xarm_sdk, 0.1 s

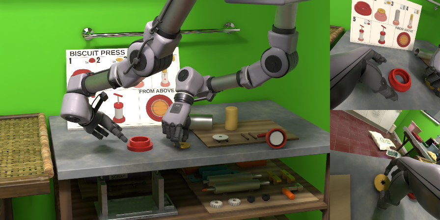R 341 -117 766, 1 0 -100, -15 99 0, 28, tips 15 17 109, 24 76 110, 5 44 67, -12 41 59, -27 39 54. L 492 3 811, -47 -56 -68, -79 62 4, 94, tips 15 9 124, 25 -98 127, 5 -102 125, -11 -40 66, -27 -38 60. Base. Camera -571 1296 1349, 55 -79 -27, -83 -56 -1
right.set_servo_cartesian([341.2, -117.0, 766.4, -179.9, 0.5, -171.6])
right.set_gripper_position(247)
right.move_thumb(15.1, 16.8, 108.5)
right.move_index(23.5, 75.6, 109.9)
right.move_middle(5.0, 43.7, 66.7)
right.move_ring(-11.6, 41.3, 59.3)
right.move_little(-27.4, 38.7, 53.8)
left.set_servo_cartesian([491.5, 2.6, 810.7, 177.0, -47.1, -125.9])
left.set_gripper_position(832)
left.move_thumb(14.9, 8.8, 124.0)
left.move_index(25.2, -98.0, 126.7)
left.move_middle(5.0, -102.4, 125.3)
left.move_ring(-11.3, -40.1, 66.1)
left.move_little(-27.0, -37.6, 59.6)
base.move(0.0, 0.0, 0.0)

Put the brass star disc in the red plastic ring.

right.set_servo_cartesian([341.1, -117.1, 777.5, -179.9, 0.4, -171.6])
right.set_gripper_position(118)
right.move_thumb(15.6, 24.0, 107.4)
right.move_index(22.5, 68.6, 108.4)
right.move_middle(5.0, 44.8, 63.8)
right.move_ring(-11.5, 42.2, 57.7)
right.move_little(-27.4, 39.7, 52.2)
left.set_servo_cartesian([491.7, 2.6, 810.8, 177.0, -47.1, -125.9])
left.set_gripper_position(834)
left.move_thumb(15.1, 8.9, 123.8)
left.move_index(25.7, -102.3, 125.2)
left.move_middle(5.0, -102.0, 125.3)
left.move_ring(-11.3, -40.1, 66.9)
left.move_little(-27.0, -38.3, 59.7)
